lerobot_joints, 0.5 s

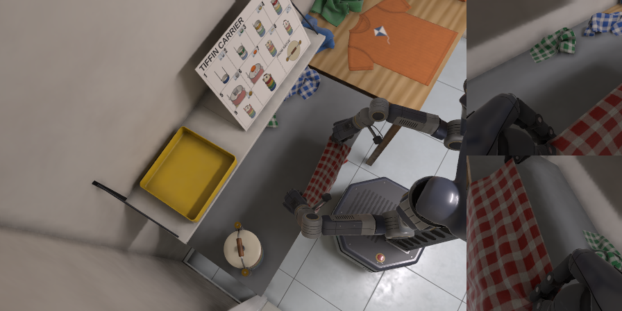R joints 21 -7 -38 103 14 -65 -32, 382 -33 76, 0 -1 -100, 70 71 -1, 0, tips 15 40 125, 25 48 125, 7 52 127, -10 43 56, -22 42 51. L joints 65 1 -30 98 39 -85 -39, 399 268 98, -7 -34 -94, -98 20 1, 0, tips 15 -40 125, 25 -49 125, 8 -48 126, -10 -43 56, -22 -42 51. Torso joints 703. Base. Camera 296 580 1484, 29 -21 -93, -82 -56 -13
{"right_j1.pos": 21.3, "right_j2.pos": -6.9, "right_j3.pos": -38.1, "right_j4.pos": 102.7, "right_j5.pos": 14.0, "right_j6.pos": -65.2, "right_j7.pos": -32.5, "right_grip.pos": 0, "right_thumb_x.pos": 14.9, "right_thumb_y.pos": 40.4, "right_thumb_z.pos": 125.1, "right_index_x.pos": 25.1, "right_index_y.pos": 47.9, "right_index_z.pos": 125.0, "right_middle_x.pos": 6.8, "right_middle_y.pos": 52.5, "right_middle_z.pos": 126.6, "right_ring_x.pos": -9.9, "right_ring_y.pos": 42.6, "right_ring_z.pos": 55.7, "right_little_x.pos": -21.7, "right_little_y.pos": 41.6, "right_little_z.pos": 51.1, "left_j1.pos": 65.4, "left_j2.pos": 0.9, "left_j3.pos": -29.7, "left_j4.pos": 97.9, "left_j5.pos": 39.3, "left_j6.pos": -84.8, "left_j7.pos": -39.2, "left_grip.pos": 0, "left_thumb_x.pos": 15.5, "left_thumb_y.pos": -40.3, "left_thumb_z.pos": 125.0, "left_index_x.pos": 24.7, "left_index_y.pos": -48.9, "left_index_z.pos": 125.1, "left_middle_x.pos": 7.8, "left_middle_y.pos": -47.8, "left_middle_z.pos": 125.5, "left_ring_x.pos": -9.8, "left_ring_y.pos": -43.3, "left_ring_z.pos": 55.6, "left_little_x.pos": -21.8, "left_little_y.pos": -42.0, "left_little_z.pos": 50.7, "t1.pos": 702.8, "forward.pos": 0.0, "left.pos": 0.0, "turn_left.pos": 0.0}

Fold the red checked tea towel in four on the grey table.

{"right_j1.pos": 19.9, "right_j2.pos": 5.2, "right_j3.pos": -39.3, "right_j4.pos": 93.6, "right_j5.pos": 20.4, "right_j6.pos": -64.8, "right_j7.pos": -29.8, "right_grip.pos": 0, "right_thumb_x.pos": 18.0, "right_thumb_y.pos": 65.3, "right_thumb_z.pos": 114.7, "right_index_x.pos": 20.4, "right_index_y.pos": 37.4, "right_index_z.pos": 120.8, "right_middle_x.pos": 5.0, "right_middle_y.pos": 39.9, "right_middle_z.pos": 120.2, "right_ring_x.pos": -10.1, "right_ring_y.pos": 42.1, "right_ring_z.pos": 55.7, "right_little_x.pos": -21.3, "right_little_y.pos": 41.6, "right_little_z.pos": 51.2, "left_j1.pos": 58.1, "left_j2.pos": 11.0, "left_j3.pos": -33.1, "left_j4.pos": 87.2, "left_j5.pos": 42.2, "left_j6.pos": -76.2, "left_j7.pos": -31.6, "left_grip.pos": 0, "left_thumb_x.pos": 17.6, "left_thumb_y.pos": -65.0, "left_thumb_z.pos": 114.3, "left_index_x.pos": 20.1, "left_index_y.pos": -37.8, "left_index_z.pos": 120.5, "left_middle_x.pos": 4.7, "left_middle_y.pos": -37.1, "left_middle_z.pos": 119.5, "left_ring_x.pos": -9.9, "left_ring_y.pos": -43.6, "left_ring_z.pos": 55.4, "left_little_x.pos": -21.4, "left_little_y.pos": -42.0, "left_little_z.pos": 50.7, "t1.pos": 702.9, "forward.pos": -0.1, "left.pos": 0.0, "turn_left.pos": 0.0}
